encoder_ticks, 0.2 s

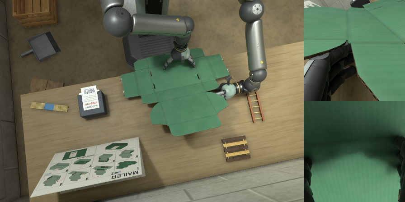R joints 96 3 -115 103 -66 -12 99, 460 31 881, 22 1 -98, -1 100 1, 126, tips 0 -76 145, 23 67 149, 0 75 147, -23 76 146. L joints 64 22 -89 26 -42 80 75, 656 118 915, 2 -99 -12, -80 5 -60, 0, tips 0 8 145, 23 0 146, 0 -6 147, -23 -2 146. Torso joints 771. Base. Camera 846 -193 2009, -19 4 -98, 19 98 0
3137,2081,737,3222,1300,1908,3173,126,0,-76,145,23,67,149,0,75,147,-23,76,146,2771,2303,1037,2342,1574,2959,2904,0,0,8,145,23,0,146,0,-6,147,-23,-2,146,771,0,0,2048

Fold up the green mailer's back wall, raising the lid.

3117,2075,735,3112,1310,2007,3078,116,0,-55,151,23,64,150,0,74,147,-23,74,147,2773,2231,955,2207,1760,3057,3038,0,0,5,143,23,-3,145,0,-3,146,-23,-3,145,770,0,0,2048
